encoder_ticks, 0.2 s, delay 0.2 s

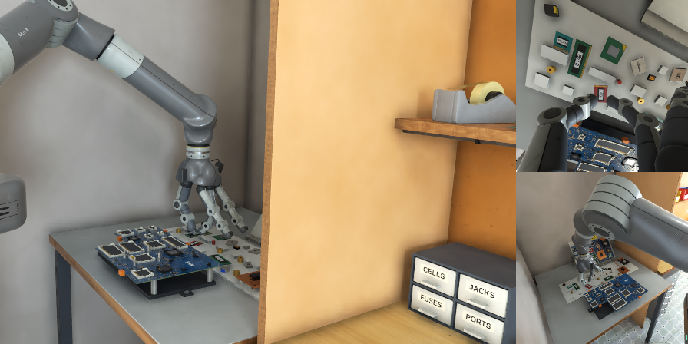R joints -22 59 -49 91 35 65 37, 652 -115 57, 0 0 -100, -16 -99 0, 14, tips 0 -20 176, 30 122 159, 0 18 178, -30 122 159. Torso joints 779. Base. Camera -464 -777 437, 90 40 -18, 41 -91 4
1801,2724,1492,3081,2444,2784,2466,14,0,-20,176,30,122,159,0,18,178,-30,122,159,779,0,0,2048

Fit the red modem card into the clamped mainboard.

1804,2730,1498,3081,2451,2775,2463,14,0,-20,176,30,126,155,0,18,178,-30,126,156,779,0,0,2048
